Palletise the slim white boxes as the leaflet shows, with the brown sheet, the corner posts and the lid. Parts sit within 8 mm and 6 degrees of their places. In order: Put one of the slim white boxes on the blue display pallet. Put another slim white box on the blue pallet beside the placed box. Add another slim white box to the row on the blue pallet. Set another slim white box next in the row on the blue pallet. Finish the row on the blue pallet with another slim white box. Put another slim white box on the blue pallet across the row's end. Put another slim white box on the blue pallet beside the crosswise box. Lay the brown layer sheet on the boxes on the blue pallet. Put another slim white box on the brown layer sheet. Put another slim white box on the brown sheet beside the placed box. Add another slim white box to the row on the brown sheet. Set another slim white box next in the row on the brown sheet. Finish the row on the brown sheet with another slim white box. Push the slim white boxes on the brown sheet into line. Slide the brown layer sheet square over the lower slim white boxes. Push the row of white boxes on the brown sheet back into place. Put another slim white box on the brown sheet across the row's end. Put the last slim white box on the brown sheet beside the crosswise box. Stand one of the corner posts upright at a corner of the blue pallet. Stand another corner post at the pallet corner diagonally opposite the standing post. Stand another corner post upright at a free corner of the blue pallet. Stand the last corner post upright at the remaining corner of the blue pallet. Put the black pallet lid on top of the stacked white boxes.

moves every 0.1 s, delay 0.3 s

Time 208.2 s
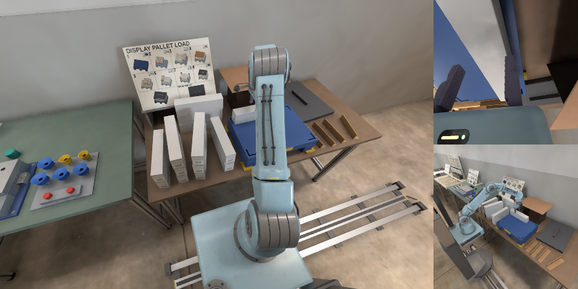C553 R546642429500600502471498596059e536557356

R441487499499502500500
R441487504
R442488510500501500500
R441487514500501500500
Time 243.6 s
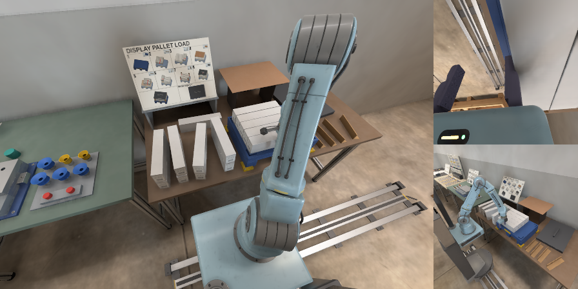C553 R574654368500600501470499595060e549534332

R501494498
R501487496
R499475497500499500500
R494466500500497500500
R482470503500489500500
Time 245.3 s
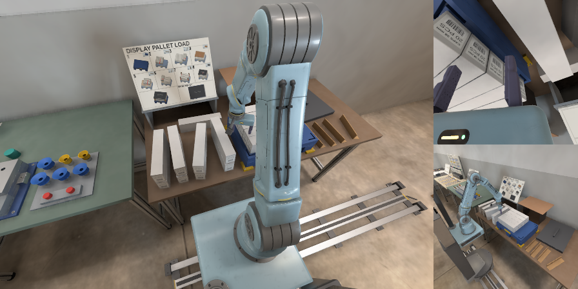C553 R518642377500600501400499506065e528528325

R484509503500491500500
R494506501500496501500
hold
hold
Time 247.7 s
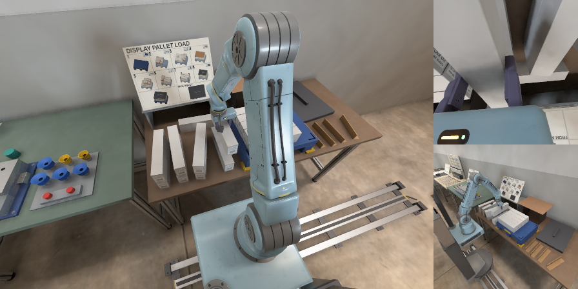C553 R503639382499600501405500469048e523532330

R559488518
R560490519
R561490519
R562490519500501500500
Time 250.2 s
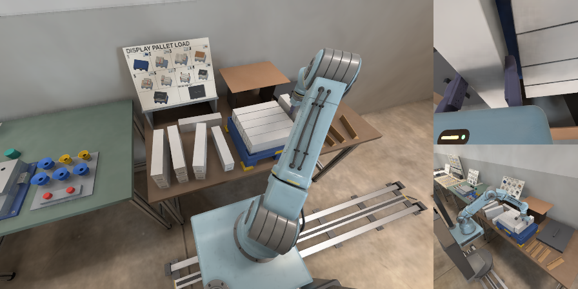C553 R599645412499600501404499471048e572554347

R499512500
R500506499
R500503500
hold
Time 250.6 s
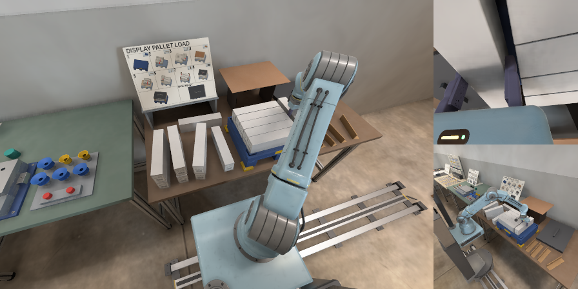C553 R598652412499600500404499471048e573557348

R500500500
R500500500500500500511
R499500499
hold
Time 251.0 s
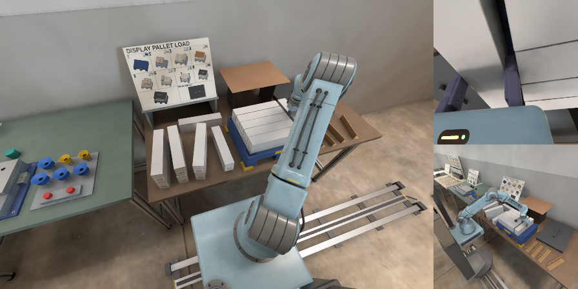C553 R598653412499600501404499471048e573558349

R499500500
hold
hold
hold
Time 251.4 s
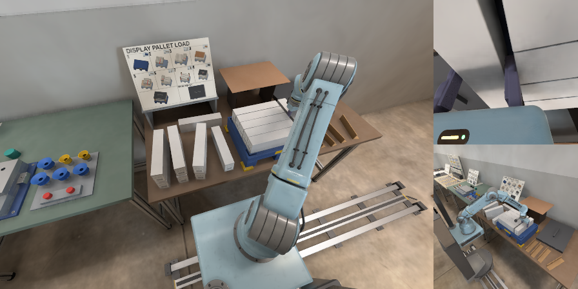C553 R597653412499600501404499471059e573557349

R500487500
R499473500
R497461499
R492458497
R478466493500501500500
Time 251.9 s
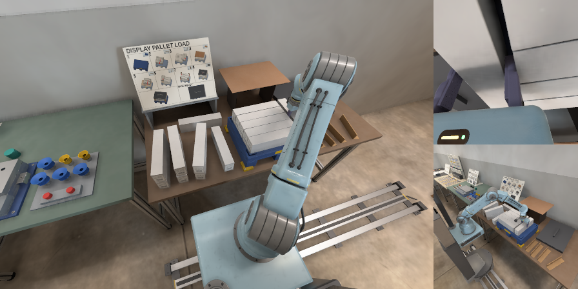C553 R597651412499600501404499471059e572556348

R464479488500503500500
R453491485500503500500
R449500483499503500505
R445505482499504500500
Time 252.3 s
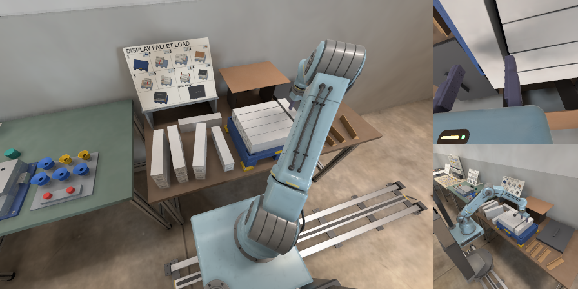C553 R595636411499600501404500471059e567547342

R442506482500504500500
R440505481500504500500
R440505480500504500500
R441506481500504500500
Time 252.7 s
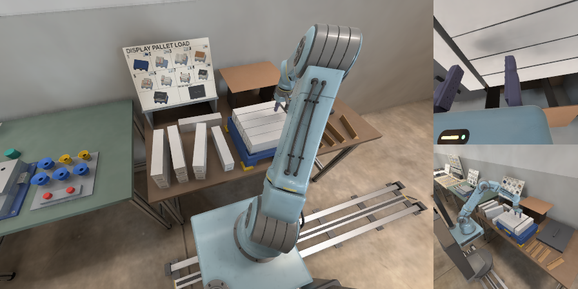C553 R571634403499600501403500477064e555538337

R440506480500504500500
R440506481500504500500
R440505481500504500500
R440505481500503500500
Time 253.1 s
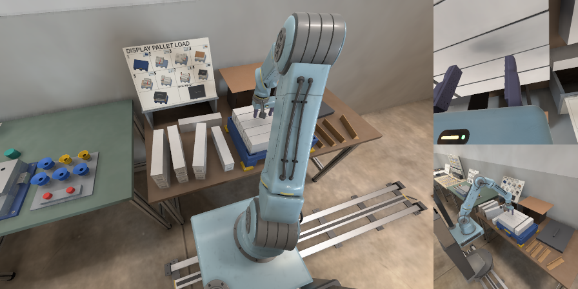C553 R545637394499600501401500483064e542533332

R441506481499503500500
R440506480499504500500
R441506481500504500500
R440506480500504501500
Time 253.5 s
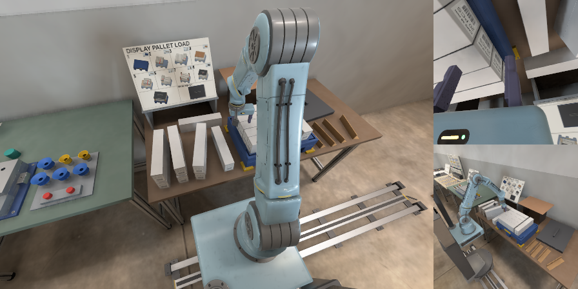C553 R522639387500600502401500488064e529531328

R442506481500504501500
R447506483500503500500
R456507485500503500500
R470508490
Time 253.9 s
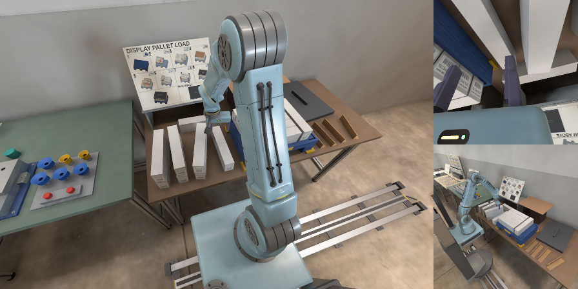C553 R493642377499600501400499495064e515531326

R485508495
R495506499
R498502500500500500500
hold
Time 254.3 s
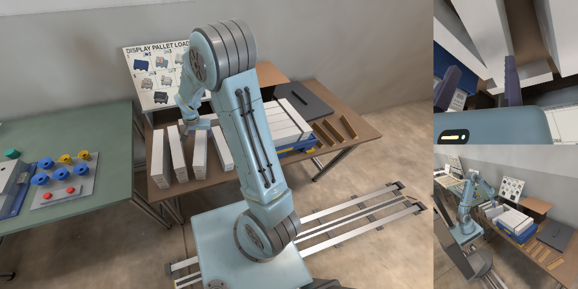C553 R474645370499600501400499499064e504534323

hold
R501515500
R501529500
R501533500
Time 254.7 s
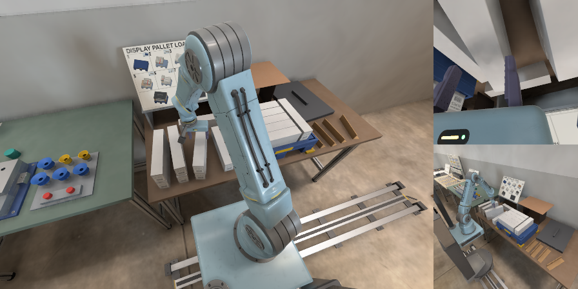C553 R472646370499600501400499499064e502535324

R502527500500500500492
R503517500
R504507500500500500478
R504501500
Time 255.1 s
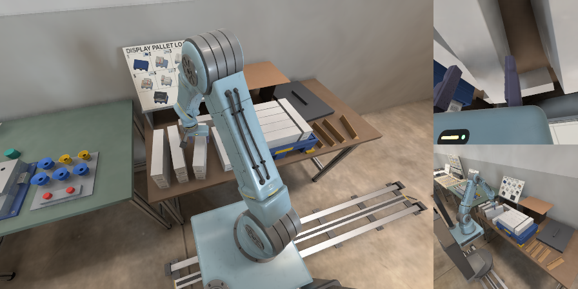C553 R472656370499600501400499499064e499540329

R503500500
R502500500
hold
R500500500500500500490
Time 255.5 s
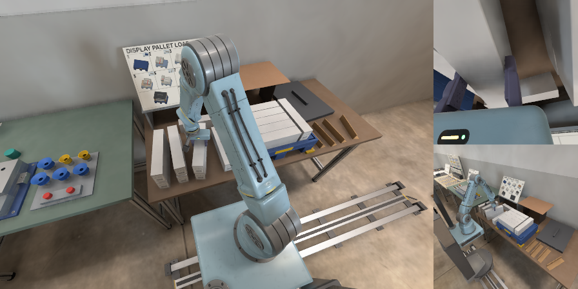C553 R474660370499600501400499499050e498542331

R500500500
R500498500
R500486500
R501472500
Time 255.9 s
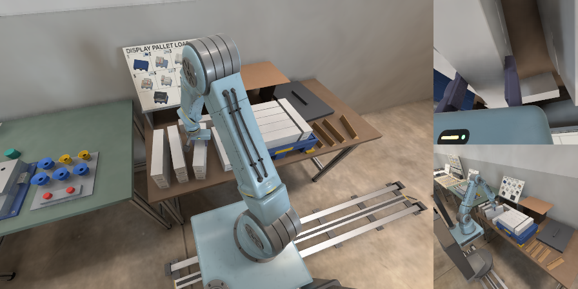C553 R474660370499600501400499499049e499542331

R502456501e518477479
R505446502
R518449506500499500500
R532461510500498500500
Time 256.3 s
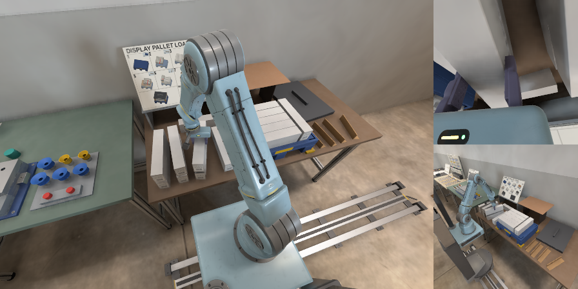C553 R474654370499600501400499499048e501538328

R546475516500497500500
R556484519500496500500
R560490520500497500500
R561492520500497500500
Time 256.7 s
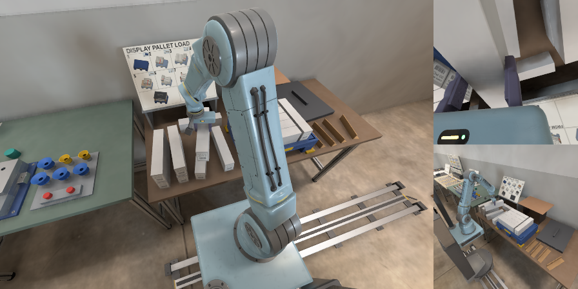C553 R482634372499600501400499498048e512528319

R560492519500496500500
R561492520500496500500
R561492520500497499500
R561492520500497499500
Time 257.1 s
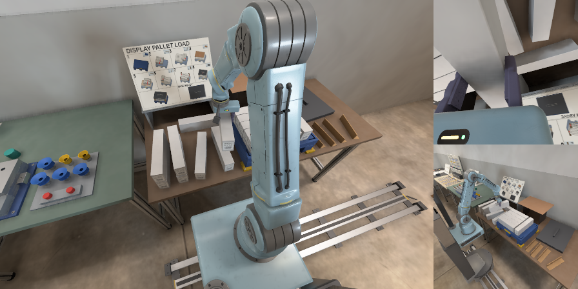C553 R507628381499600501400499492048e525526320

R560491520500496500500
R562492520500496500500
R560492520500497500500
R560492520500497500500
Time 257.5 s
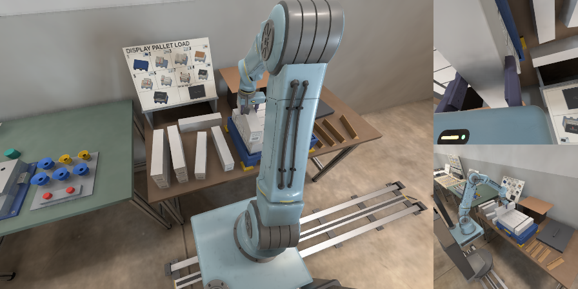C553 R534625390499600501401499487048e536527323

R562492520500497500500
R562492520500496500500
R561492520500496500500
R562492520500497500500
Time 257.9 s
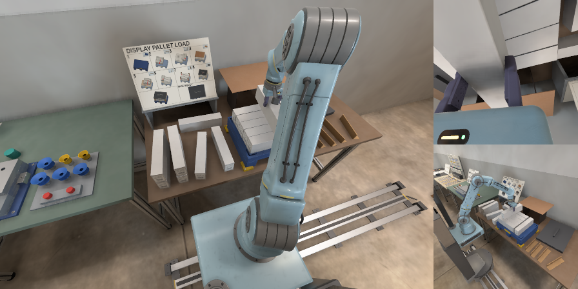C553 R560621399499600500402499481048e547531329

R562492520500497500500
R559495520500496500500
R551505517
R542517514501498500500
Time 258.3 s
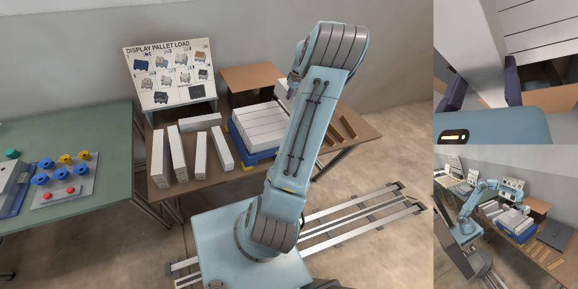C553 R587617408499600500403499476048e560539337

R527530509501498499500
R514540505
R504545502
R501545500
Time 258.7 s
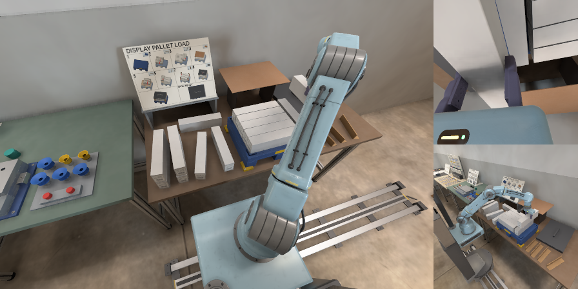C553 R610619415498600500404498471048e573553345

R499537500
R499527500
R499514500
hold
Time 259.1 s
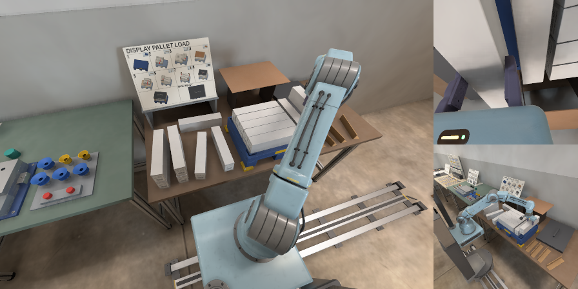C553 R614638417499600500404499470048e577561349

hold
hold
R498508500
R497517499
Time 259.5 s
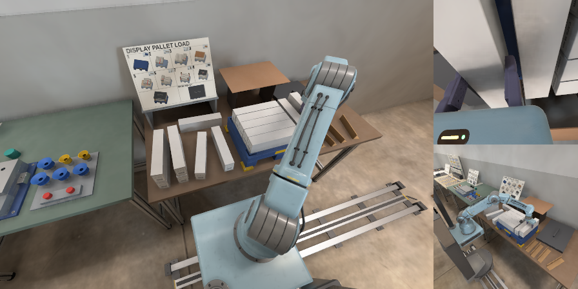C553 R614646417499600500404499471048e578564351

R496517499
R494512498
R492505497
R491502497
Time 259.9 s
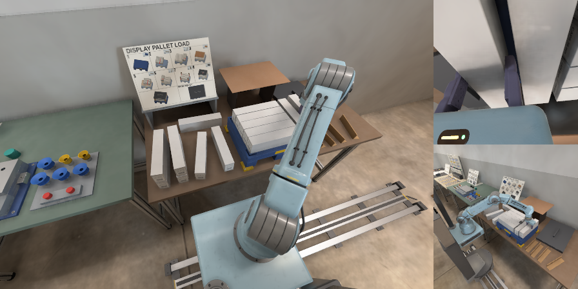C553 R613650417499600500404499471048e578565351

R495501499
R500502501
R502502501
hold
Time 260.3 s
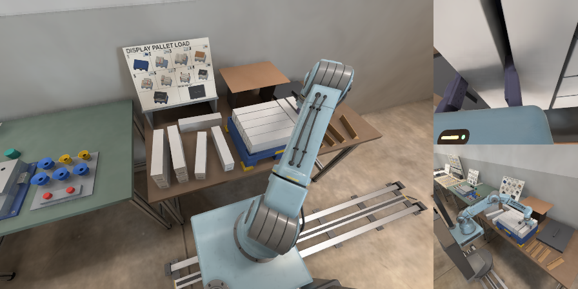C553 R610652416499600500404499471048e577564352

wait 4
R500501499
hold
hold
hold
R499501500500500500511
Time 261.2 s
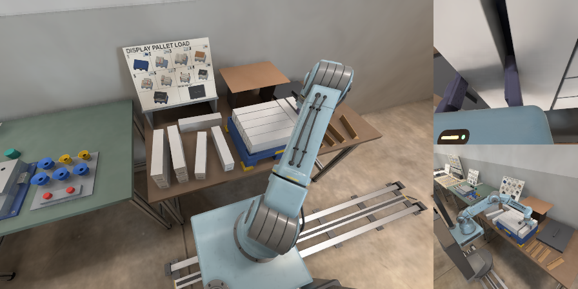C553 R610653416499600501404499471048e577565352

R498501499
hold
hold
hold
hold
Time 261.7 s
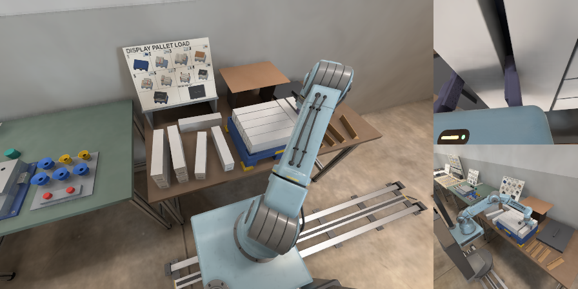C553 R610653416499600501404499471055e577564352

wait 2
R500488500
R501477501
R508478503
R518488505
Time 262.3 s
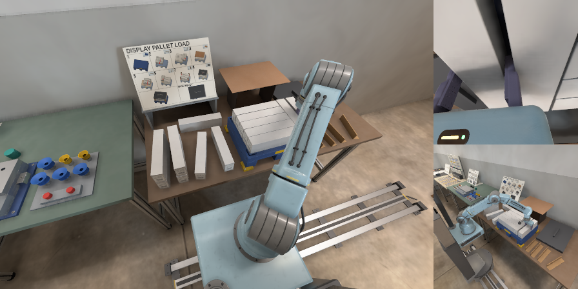C553 R609653415499600500404499471060e577564352

R531496509
R537500511500500499500
R529508509
R517514505
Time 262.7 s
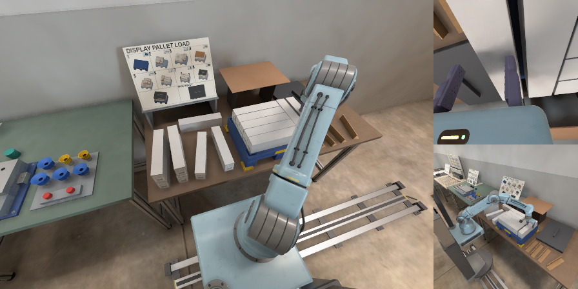C553 R615645417499600501404499471060e578563351

R505518501
R497519499
R490512497
R487504497
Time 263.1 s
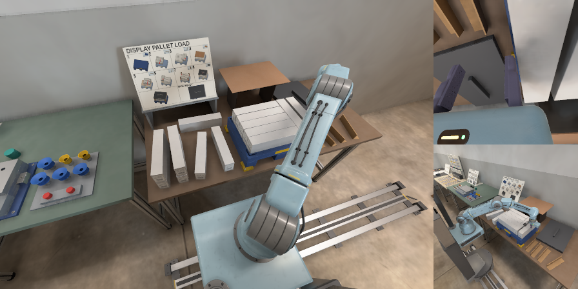C553 R626649421500600500404500470060e585575354

R491500498
hold
hold
hold
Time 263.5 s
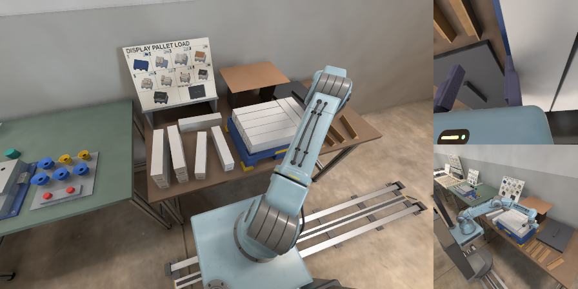C553 R622653420500600501404500471060e584574354

hold
R500500500
R501497500
R503491501
R502481502501501501500
R496471504502504502500
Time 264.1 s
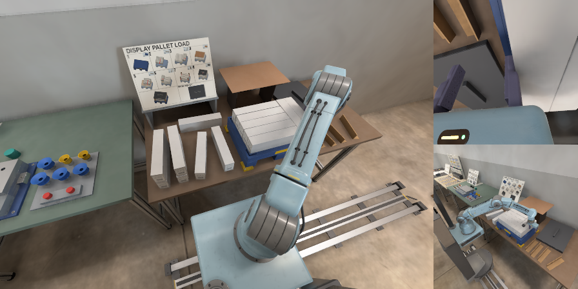C553 R621653419500600501404500471060e583573354

R484465508504513507500
R469468514507524513500
R462474517508533519462
R462480517506537523500
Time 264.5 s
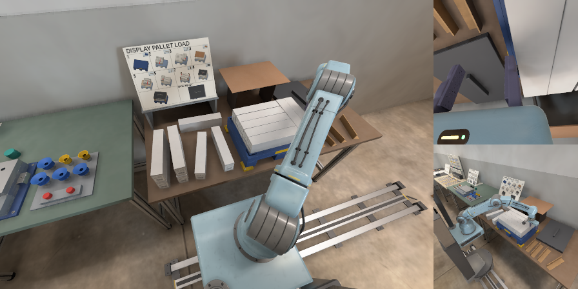C553 R621643421498600503403499475060e583570352

R467485516503540527500
R470488515500540529500
R473491513497538529500
R476493512494537531500
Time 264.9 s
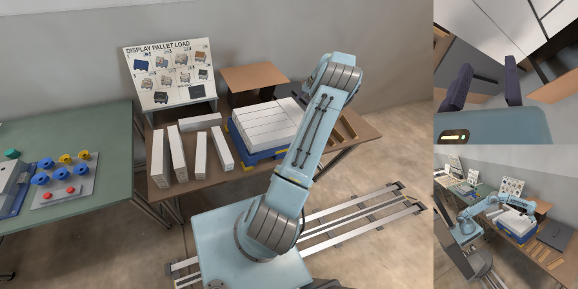C553 R605633427474594520408469523039e581563349

R478495511492536532500
R480496510490535533500
R482497510488533533500
R483498510487532535500
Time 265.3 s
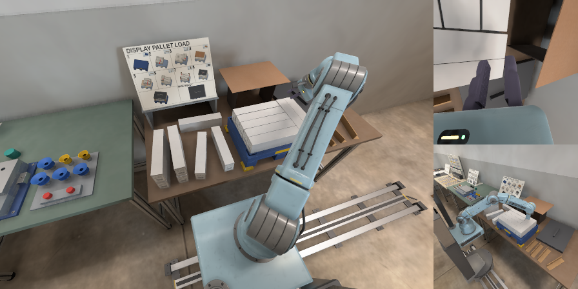C553 R593629433450579536455441567022e581562348

R484500509486530535500
R485500508485528535500
R486500508484527536500
R487501508483527537500
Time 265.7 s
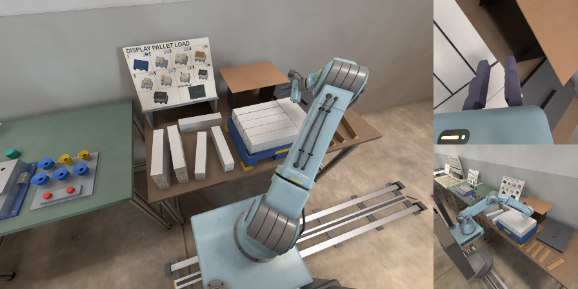C553 R585627437437557552523450583022e582562347

R487502508483525537500
R487502507483524538500
R488503507483523538500
R489503507483522538500
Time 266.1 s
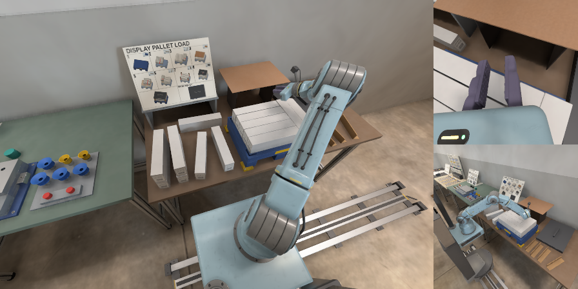C553 R579627441435537567571498570022e581562348

R489504507484521539500
R489505507484521541500
R489505507485520540500
R489506506485520541500
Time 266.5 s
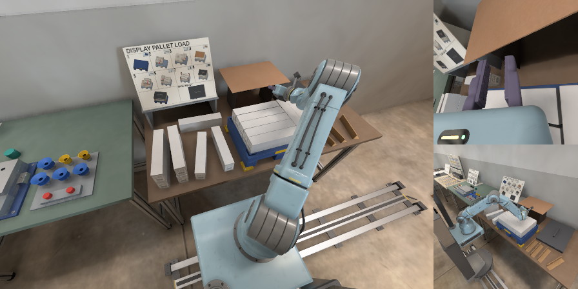C553 R574629444444521580573557537022e579562349

R491507505487518537500
R493509504489515530500
R494511503493511521500
R497514502496506511500
